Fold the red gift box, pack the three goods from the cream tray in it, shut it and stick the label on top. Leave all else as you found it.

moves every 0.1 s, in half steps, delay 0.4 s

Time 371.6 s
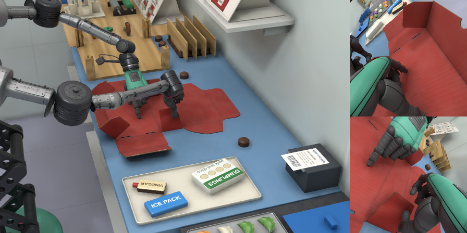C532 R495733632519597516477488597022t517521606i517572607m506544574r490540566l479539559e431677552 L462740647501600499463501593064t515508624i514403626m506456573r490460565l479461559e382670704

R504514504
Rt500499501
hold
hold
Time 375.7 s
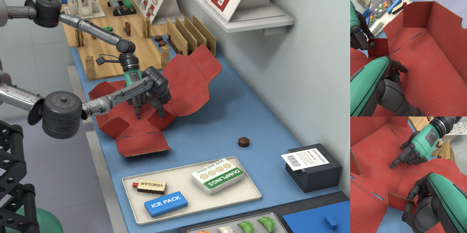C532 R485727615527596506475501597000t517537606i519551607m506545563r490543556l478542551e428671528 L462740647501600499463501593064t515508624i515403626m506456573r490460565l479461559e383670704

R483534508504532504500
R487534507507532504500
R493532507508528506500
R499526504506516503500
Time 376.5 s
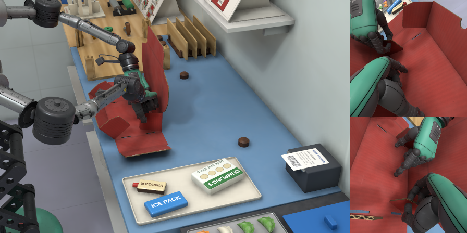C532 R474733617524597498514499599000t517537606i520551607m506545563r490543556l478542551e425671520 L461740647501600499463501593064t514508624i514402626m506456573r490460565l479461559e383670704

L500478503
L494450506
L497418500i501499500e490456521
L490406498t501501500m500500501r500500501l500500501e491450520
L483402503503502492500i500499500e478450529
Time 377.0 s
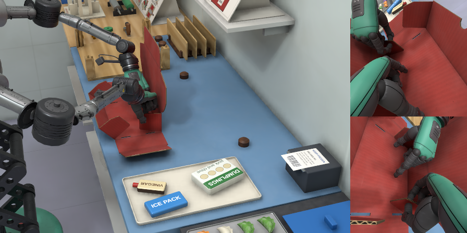C532 R474733617524597498515498599000t517537606i520551607m506545563r490543556l478542551e425671520 L461740647501600499463501593064t514508624i514402626m506456573r490460565l479461559e383670704

L473420510507502482500e463458539
L464452518509504477500e451470542
L460482522507504479500
L457498525507504479500
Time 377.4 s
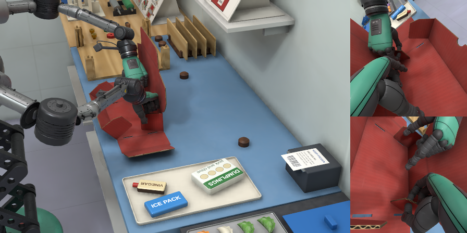C532 R475734617524597498515498599000t518537606i520551606m506545563r490543556l478542551e425671520 L460724647500600500463500593064t515507624i515399625m506456573r490460566l479461559e381661708

R499510499 L457500525509504477500
L456502523509504477500
L454502525507504479500
L453504526507504479500
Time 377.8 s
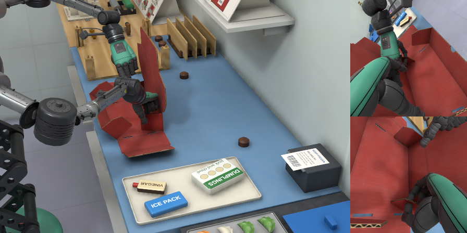C532 R475734617524597498515498599000t518537606i520551606m506545563r490543556l478542551e425671520 L453713651516599506466500594065t515508624i515399625m506456574r490460566l478461559e371655717

L452506528507504479500
L434506536509504480500
L419506546507504482500
L426506541504504487500
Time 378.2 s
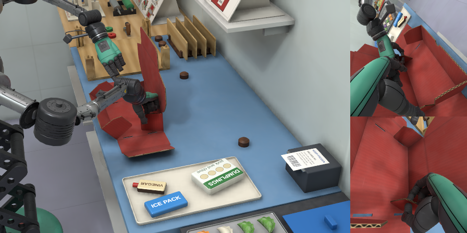C532 R475734617524597498515498599000t518537606i520551606m506545563r490543556l478542551e425671520 L444712657533594511468500595065t515508624i515399625m506456574r490460566l478461559e357654725

L444506529503502494500
L471504517
hold
hold
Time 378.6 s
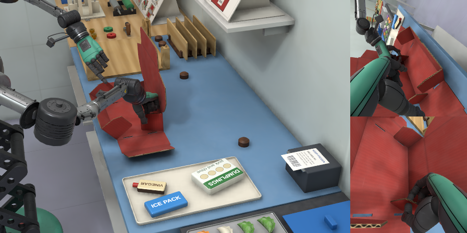C532 R475734617524597498515498599000t518537606i520551606m506545563r490543556l478542551e425671520 L431713665548587515471499596065t515508624i515399625m506456574r490460566l478461559e336655730

hold
hold
hold
L499498499
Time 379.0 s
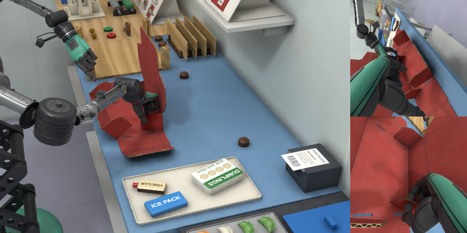C532 R474734617524597498515498599000t518537606i520551606m506545563r490543556l478542551e425671520 L423713669550585516472499596065t515508624i515399625m506456574r490460566l478461559e325655730

L496496499
hold
hold
hold
Lt507496501i501497499m500500502
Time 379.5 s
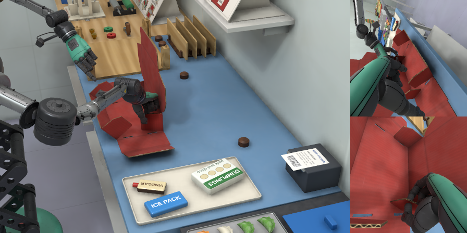C532 R474734617524597498515498599000t518537606i520551606m506545563r490543556l478542551e425671520 L423713669550585516472499596065t515508624i515399625m506456574r490460566l478461559e325655730

Lt534476500i503489496m500499518r500502506l500500501
Lt556447487i507473487m498467547r498490535l499499519
Lt551422467i509464478m498414541r493447553l491475542
Lt516415453i509467475m499395509r493403530l483431534
Lt488437462i506483484m501421481r494405497l483422510
Li502496495m501474486r499451485l486446489
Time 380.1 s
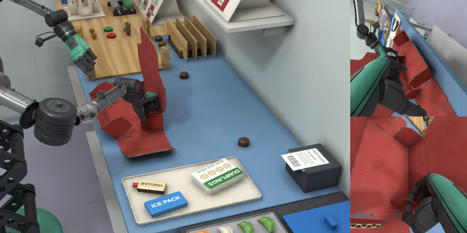C532 R474734617524597498515498599000t518537606i520551606m506545563r490543556l478542551e425671520 L422713669550585516472499596061t526502626i516397625m506457579r490461567l478461560e325655730

Lt487488494i500502502m500496497r500486489
Lt496497499i499519511m500512508r501504502l497494494
Lt502502501i498540510m500534512r502520509l501507504
Lt502503503i498551501m500553506r503544509l506527509
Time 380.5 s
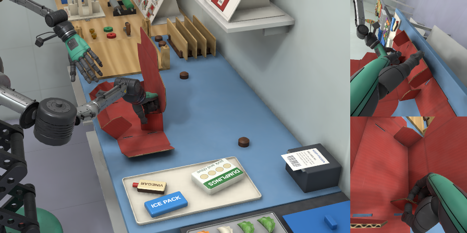C532 R474734617524597498515498599000t518537606i520551606m506545563r490543556l478542551e425671520 L422713669550585516472499596038t572410582i526359600m504356611r483375613l463402603e325655730

Lt508507503i498538492m500546498r503549502l508540504
Lt503503502i499519492m500530491r502536494l507535497
Lt503503501i500506496l504521494
Lt500500501r500506497
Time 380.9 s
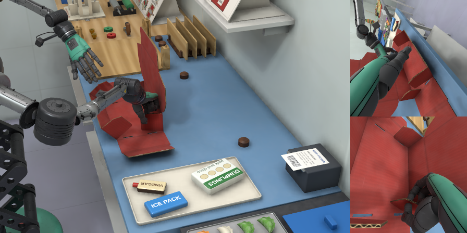C532 R474734617524597498515498599000t518537606i520551606m506545563r490543556l478542551e425671520 L422713669550585516472499596011t560399576i525381614m504365616r484368608l459383591e325655730

Li500502499m500503499r500505497l501507497
L506506500t499500500i500506495m500506495r500508493l501507494
L511514500499500499500m500507495r501508494l501506494
L518522499i500506496m500506496r500506496l501504496
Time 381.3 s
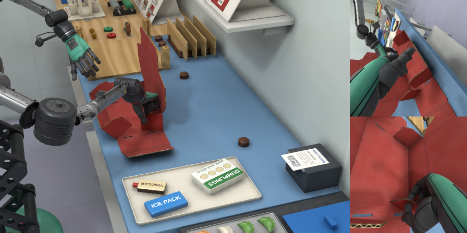C532 R474734617524597498515498599000t518537606i520551606m506545563r490543556l478542551e425671520 L422713669550585516472499596000t565404580i523419606m504415612r487419608l467426594e325655730

L525528500500498497500t498499500i499505498m500505498r500505498l501503498
L528532500t496498499i499505497m500505497r500505497l500503498
L528534500500498497500t501500500i500503500m500504500r500503499l500503500
L524528502t502501500
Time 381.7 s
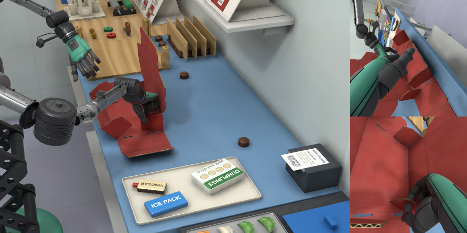C532 R474734617524597498515498599000t518537606i520551606m506545563r490543556l478542551e425671520 L423714669550585515472499596000t564404580i523424601m504421607r487427602l469435588e326655730

L517520503e517500500
L518510505496500507500l500501500e524494499
L527504507494500520500
L532504510493500527500
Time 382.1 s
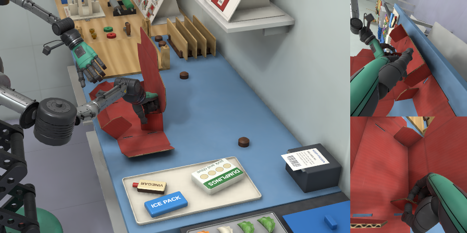C532 R474734617524597498515498599000t518537606i520551606m506545563r490543556l478542551e425671520 L429721669552584516471500596000t562403579i523430598m504427604r487433599l469439585e332657730

L534506512491500528500i499500500
L534508512491500528500
L532510510493500530500
L532512510493500530500
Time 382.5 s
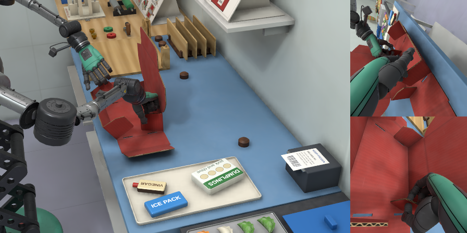C532 R474734617524597498515498599000t518537606i520551606m506545563r490543556l478542551e425671520 L433724670546588514470500595000t564404580i523430600m504428605r487433600l469440586e338657729

L532514510491500528500
L531516509491500528500
L528520509493498530500
L523516503494498523500i501500500
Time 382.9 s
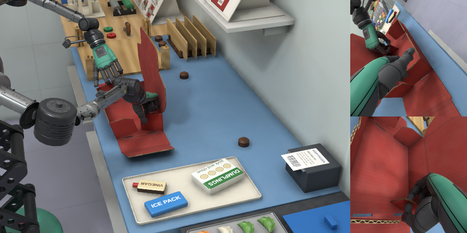C532 R474734617524597498515498599000t518537606i520551606m506545563r490543556l478542551e425671520 L440726672526596508470500596000t564404580i522430599m504428606r487433600l469440586e350657727

L513508493e526500486
L504504493
L501502496i500500501
hold
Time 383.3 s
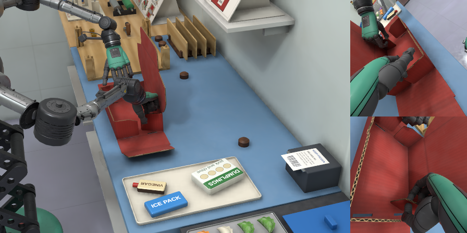C532 R474734617524597498515498599000t518537606i520551606m506545563r490543556l478542551e425671520 L445729673504600501470500595000t564404580i522430599m504428606r487433600l469440586e362660722

hold
hold
L500506497
L502512493i500499501
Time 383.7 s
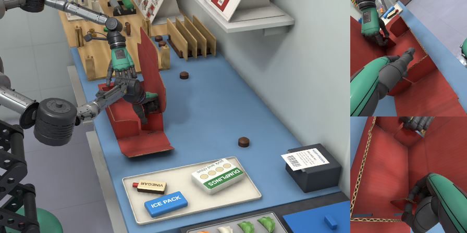C532 R474734617524597498515498599000t518537606i520551606m506545563r490543556l478542551e425671520 L447730672500600499470500595000t564404580i523431599m504428606r487433600l469440586e366660720

L502516490
L502522490i500499502r500499501
L500524492
L499526496r500496504
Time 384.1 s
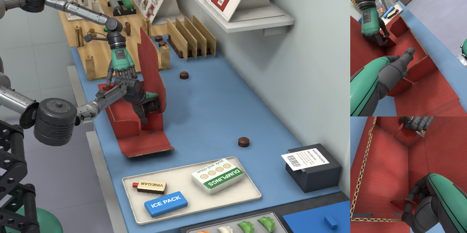C532 R474734617524597498515498599000t518537606i520551606m506545563r490543556l478542551e425671520 L447730672500600499470501595000t564404580i523431599m504428606r487433599l469440586e366660720

L499528499
L497530500i501498502m501499500r500495505
L497530500i501498503r500494505
Lr500493506
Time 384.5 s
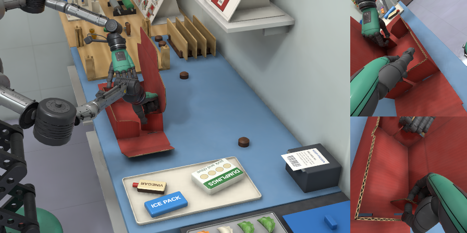C532 R474734617524597498515498599000t518537606i520551606m506545563r490543556l478542551e425671520 L448731670502600499469502595000t564404580i522431599m505428605r487436597l469440586e367661719

Li501498504r499492506
Lr499492507
Rt502514492i502488492 Li501497504m499500500r499491507
R501508499499494501500t501507496i501494496 L497532500r499490508
R506506494499484501500t500499500i500499500 Lr499489508
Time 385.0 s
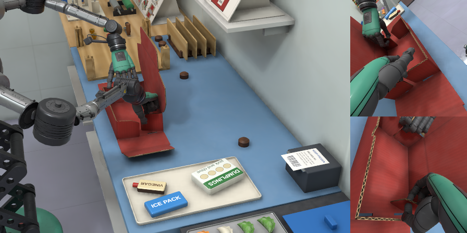C532 R474734617524597498515498599000t518537606i520551606m506545563r490543556l478542551e425671520 L448731670503600498469503595000t564404580i523431598m505428605r488436597l469440586e366662719

R509504492497478500500i500501500 Lr498489508
R513502490496478499500t500498500i500502500 L496534501i500498504r498490508
R514500492497478500500t500498500i500503500 Lr498491508
R510502493500476500500t500497500i500504500
R506504492500476500500t499492501i498513500m500499505r500498503l500499501 Lr499493508
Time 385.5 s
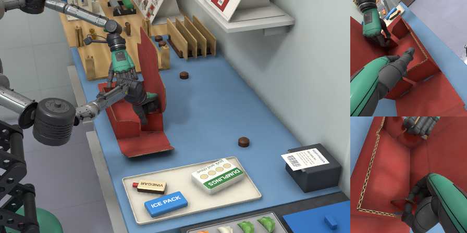C532 R474734616524597499508499600000t518536606i519551607m506545563r490543556l478542551e425671520 L448731670503600498469503595000t564404580i523430599m505427605r488433598l469440586e366662719

R506504489499478499500t499488501i497519500m500499507r500498506l501498506 Li500499503r499494508
R506504492500484500500t499489501i497520500m500497508r500499505l500498504
R504508496499492501500i499509501m500500509r500500503l501498504 Lr500495507
R506498497500496503500t500498499m500500509r500500502l500499504 L496536504i501500502r500495507
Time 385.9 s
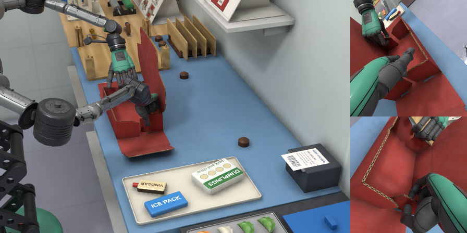C532 R476734614525597503490500600002t518533606i519555607m506545563r490543556l478542551e425671520 L448731669504600497470504595000t564404580i523429600m505428605r487431600l469440586e366662719

R506478500504498507500t500500499i500498500m500502509r500500502 Lr500496507
R506450494510496513500m500502507r500500502
R505426482515494519500i500499500m500501500r500500502l500500502
R503436469517492520500m500499497r500500502e492486477 Li500499501
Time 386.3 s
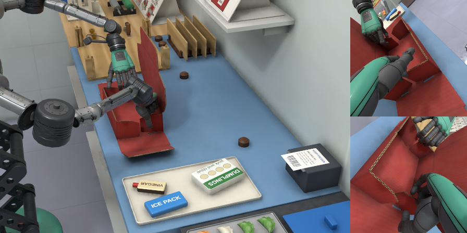C532 R476732613526596505480500598023t517521607i517575607m506543570r490541561l479539556e425672520 L448730669504600498470504595000t564404580i522430601m505428605r487431600l469440586e366662719

R505466462515492519500m500499496r500500502e489494477 Lr500495506
R508486456514494514500e488502479 Lr500496506
R506494455513494516500t500499500i500501500r500499501
R509500444514494517500t499494501i499506500 Li500499501r499496506
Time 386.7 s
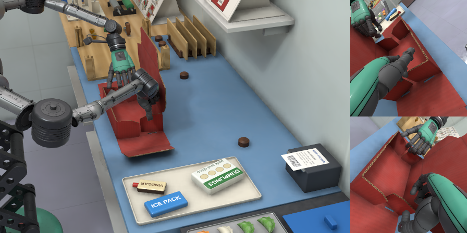C532 R475720610516598515477489597023t517521606i517573607m506545577r490541564l478539559e424670518 L449730669504600498470504595000t564404580i523430601m505428605r487432601l469440586e366662719

R514512422517492520500t499492504i499508503
R522520411517492520500t499493503i499506503
R530528413513492516500i499503502 Lr499497506
R531542423508494511500
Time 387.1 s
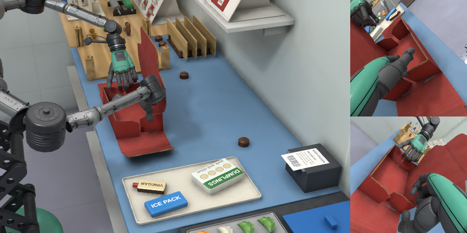C532 R475716600504596526474476593022t517521606i517573608m506544574r490540566l478539560e421670513 L448731669504600498470503595000t564404580i523430600m505428605r488432600l469440586e366662719

R529556433506496509500e508514526
R520564452e511514526
R512562480e508516526
R506546497499500501500 Li500500501r500496505
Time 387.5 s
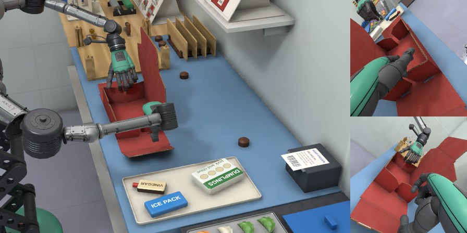C532 R479720582491592537473462588034t515513609i515580610m506544574r490540566l478539560e419674511 L448731669504600498470503595000t564404580i522430600m505428605r487433600l469440586e366662719

hold
Li501500500
hold
Lr499497506
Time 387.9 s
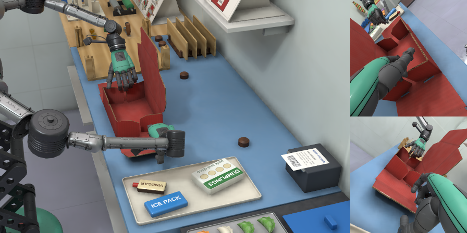C532 R482733573488591539473459587034t515513609i515580610m506544574r490540566l478539560e421677517 L448731669504600498470503595000t564404580i522430600m505428605r487433600l469440586e366662719

hold
Rt500500501i500501502m500500501 Li500499501r499498506
Rt501495508i500507509m499501513r500500503l501500501 Li500499502
Rt501487513i502517514m498514535r499500526l501498516
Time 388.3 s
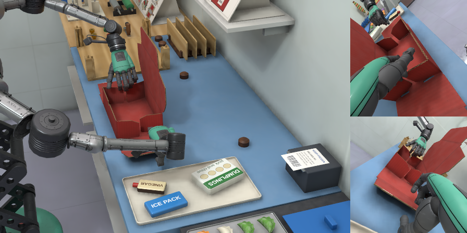C532 R482733573488591539473459587034t515513609i515580610m506544574r490540566l478539560e421678518 L448731669504600498470503595000t564404580i523430599m505428605r488432600l469440586e366662719

Rt500479512i505523510m498545547r497530552l499512539
R503504503t500481506m499554536r497558551l493545546
Ri504507500m500544516r498559529l492565526 Li500500502
Rt499496500m500525502r500537506l495550505
Rt499498500m500512500r500516498l499526493
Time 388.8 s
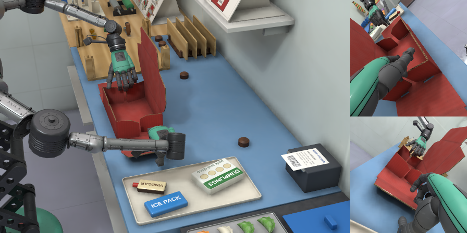C532 R482733573488591539473459587044t516508617i515589620m505544589r490538573l479537564e421678518 L448731669504600498470503595000t564404580i523430599m505428605r487433600l469440586e366662719

Rr500510498l500509496 Li500499502
Rt500499500
Rl500502499
Ri500499501r500499500
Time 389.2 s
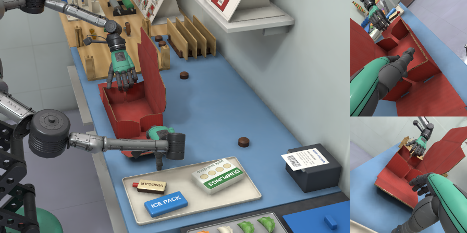C532 R482734573488591539473459587096t516489623i520606624m504600626r487597623l472595607e421678518 L448731669504600498470503595000t564404580i523431599m505428605r487433600l469440586e366662719

R503504503504500501500t500505501i500489501m500494499r500493500l500496502
R501506504511500503500t500511501i500484501m500489500r500487500l500492504
R501508507517500506500t500511501m500488500r500488500l500492504
R501510507517500506500t500513500i500489500m500487500r500488500 Lr500497507
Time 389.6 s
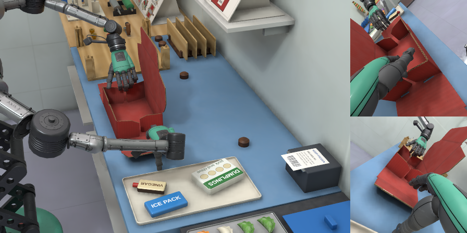C532 R482734573488591539473459587096t515488623i521605624m504606626r487607621l472604602e421678518 L448731669504600498470503595000t564404580i522431599m505428605r487433600l469440586e366662719

R500510511511500506500t500512500i500494500m500488500r500487500l501494503
R497512520t500512500i500494500m500488500r500489500l501490503
R497508525t500505500i500495500m500495500r500495500l500489502
R497504525t500504500m500495500r500497500
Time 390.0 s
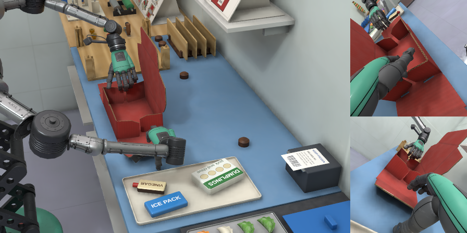C532 R482734574486588546474452584081t515498624i521591625m504596625r487595621l472597606e421680520 L448731669504600498470503595000t564404580i522431599m505428605r487433600l469440586e366662719

R497496523m500499500l500496500
R497490520t500509500i500496500m500497500 Li501498502
R497484523t501516498i500492499m500496499
R497478525496500499500t500501500i500498500m500499500
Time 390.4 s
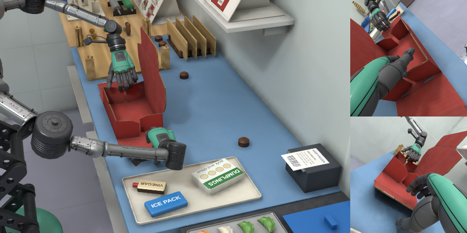C532 R480735577484585550475448581057t515511624i521583625m504583625r487582621l473587609e421682521 L448731669504600498470503595000t564404580i522430600m505428605r487433600l469440586e366662719

R495472530493500498500t499494500i501503500
R492468535t499489501 Li500500501r500496506
R492468544493500498500t499493500e500480486
R491470551492500497500
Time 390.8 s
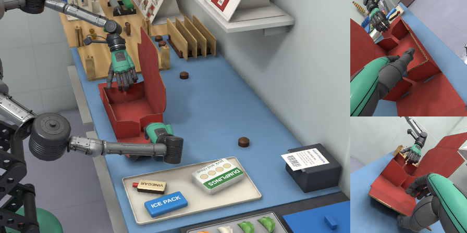C532 R479733581484585550475448581045t516519624i520578625m504580625r487581621l473583609e420682519 L448731669504600498470503595000t564404580i523430600m505428605r488433600l469440586e366662719

R488472556489500497500
R486476558489500497500t500503500 Lr499497505
R486478558493500498500t500505500
R486480558497500500500t500507500
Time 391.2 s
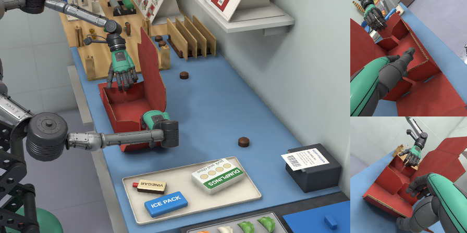C532 R477726588486588546474452584055t515510624i521580625m504580625r487581621l473583609e420679516 L448731669504600498470503595000t564404580i523430600m505428605r488433600l469440586e366662719

R488480556t500508500e508492511
R488480556t501509500e510492513
R489484555t501508500e510496516 Li500499503
R489492549t501508500
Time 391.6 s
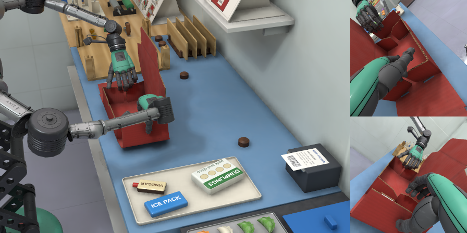C532 R473720599488591539473459587058t515507624i521581625m504580625r487581621l473583609e421676516 L448731669504600498470503595000t564404580i523430599m505428605r488433600l469440586e366662719

R501498513
R522500456
R535502418t500502500 Lr499497505
R538502410t499500500
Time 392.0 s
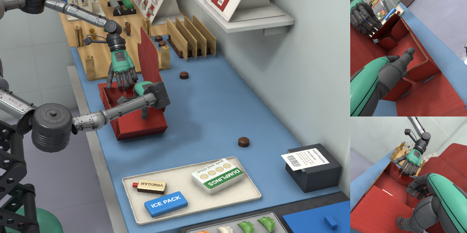C532 R470715611488592538473460587053t515512624i521581625m504580625r487581621l473583609e424674519 L448731669504600498470503595000t564404580i523430599m505428605r488433600l469440586e366662719

R538498410t499499500e492486477
R538492410497500500500t499498500e495482480
R535482413493500498500t500497500e496480484
R534474417490500498500t500497500e499476487 Li501499502
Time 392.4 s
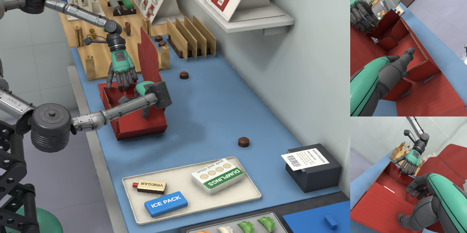C532 R472714604488591539473460587048t516517624i521581625m504580625r487581621l473583609e422674517 L448731669504600498470503595000t564404580i522430600m505428605r488433600l469440586e366662719

R532480418485500496500e502474490
R531504417477500494500e502480493
R528518428477500494500t500499500e501486499
R522522445482500495500e504492501
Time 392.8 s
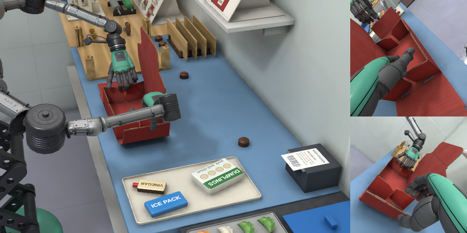C532 R479712585488592537473461588050t515516624i521581625m504580625r487581621l473583609e421671513 L448731669504600498470503595000t564404580i522430600m505428605r488433600l469440586e366662719

R515516469489500497500
R509510489494500500500
R506504500
hold
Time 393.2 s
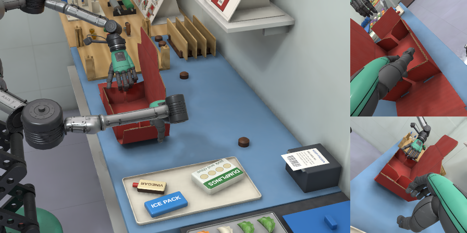C532 R485711566493597525472474592051t515514624i521581625m504580625r487581621l473583609e421667511 L448731669504600498470503595000t564404580i522430600m505428605r488433600l469440586e367662719

Lr498497505
hold
R504506504
R503522509497500500500
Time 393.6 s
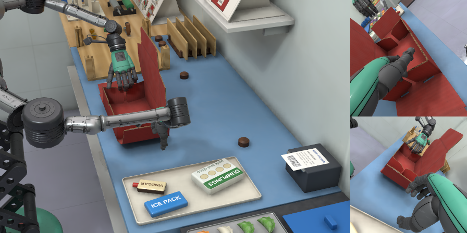C532 R487713561494598520471479593052t515514624i521581625m504580625r487581621l473583609e421666511 L448731669504600498470503595000t564404580i523430600m505428605r488433600l469440586e367662719

R501538516493500498500 Li501500502
R497552525492500497500 Lr499498505
R492558538
R488546551506500503500
R486530561518500507500
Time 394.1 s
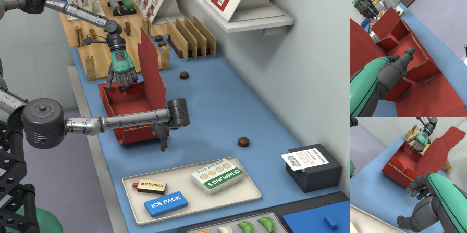C532 R487716562494598518471481594052t515514624i521581625m504580625r487581621l473583609e421667511 L448731669504600498470503595000t564404580i523430599m505428605r487433600l469440586e367662719

R485518565524500507500
R484512566523500506500e501518510
R485506562521500507500
R488498556521500507500m499501500 Li501499503
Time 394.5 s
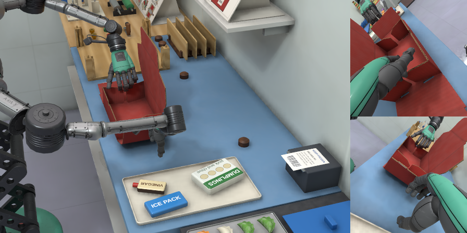C532 R484725571494598519471480594052t515513624i521581625m504580625r487581621l473583609e421671513 L448731669504600498470503595000t564404580i523430599m505428605r487433600l469440586e367662719

R489492552521500507500
R488486551521500507500 Lr499497504
R488488554521500507500
R488494554517500506500
